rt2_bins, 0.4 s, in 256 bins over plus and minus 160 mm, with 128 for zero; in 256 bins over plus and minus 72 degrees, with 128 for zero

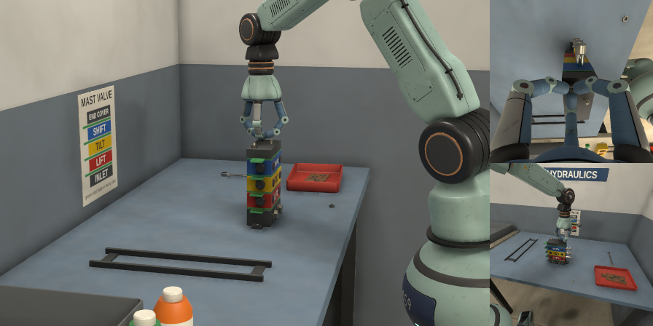R 245 -435 183, -2 4 -100, -60 80 4, 8, tips 0 -13 132, 10 6 132, -10 5 132. Base. Camera 583 1232 505, -17 -96 -22, -98 17 0

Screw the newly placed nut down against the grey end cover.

0 128 128 128 128 128 128 222 128 126 128 130 129 128 125 130 128 128 128 128
